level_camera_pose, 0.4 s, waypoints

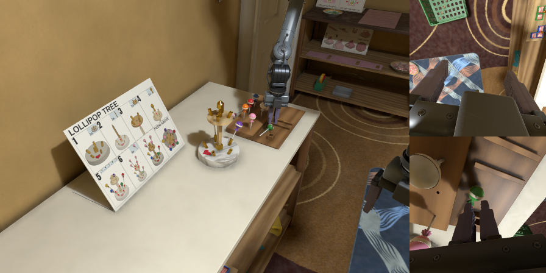R 290 752 1202, -4 100 -9, 100 3 -3, 13. L 376 506 445, 0 100 0, -68 0 73, 94. Base. Camera 814, 0 57 82, 100 -1 0
R572688550496600491600503497013 L594626361500600500432500573094 B500500500

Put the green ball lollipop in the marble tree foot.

R569687548487598482587502451013
